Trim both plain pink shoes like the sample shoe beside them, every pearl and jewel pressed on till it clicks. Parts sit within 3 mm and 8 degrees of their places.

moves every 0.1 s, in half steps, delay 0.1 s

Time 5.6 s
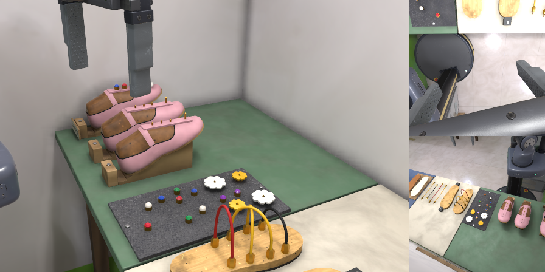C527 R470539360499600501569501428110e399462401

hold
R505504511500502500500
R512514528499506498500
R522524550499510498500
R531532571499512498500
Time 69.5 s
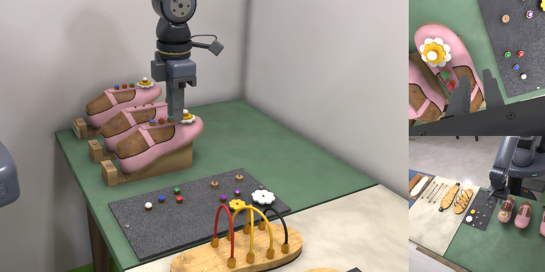C527 R489591449500600500539500408029e430475428

R590510447500514500500
R590516447500516500500
R586524449499516498500
R585534450499514498500
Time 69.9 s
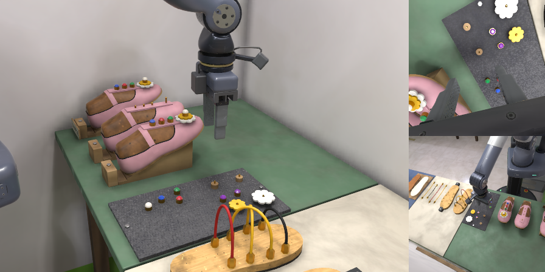C527 R509595438499600500528500404054e443484424

R581542453499514498500
R573554458501516497500
R562570463502516499500
R543572474500514500500
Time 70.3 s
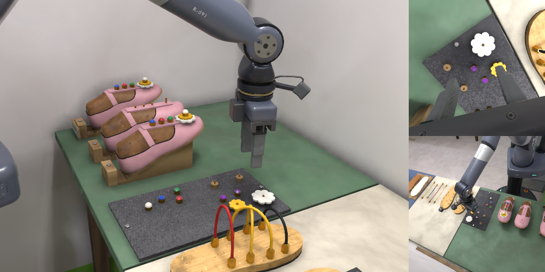C527 R525607429499600501517501401054e457499420

R523564487499514498500
R507544496501512497500
R499520498
hold
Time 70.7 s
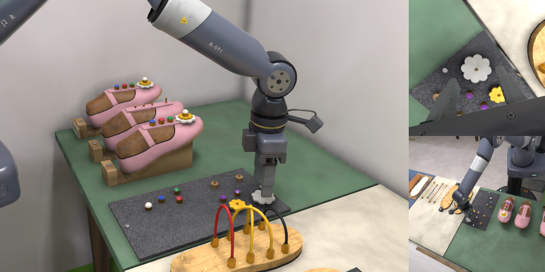C527 R528617427500600501509501400054e461506419

hold
hold
R500498500
R500500500
R500508500
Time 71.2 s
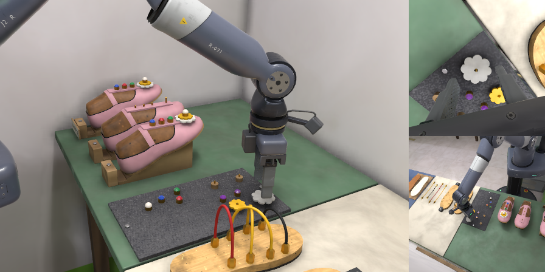C527 R528617427500600501509501400054e462506419

R503516501
R503522501
R500522500
R497514499
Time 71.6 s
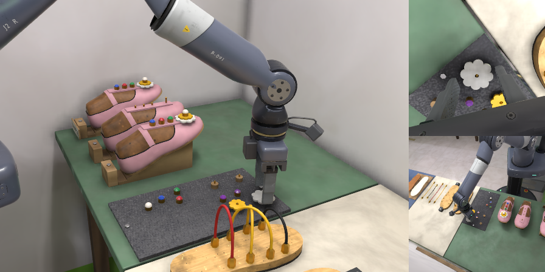C527 R529621427500600501509501400054e463509419

R497506499
hold
hold
R500498500500500500484
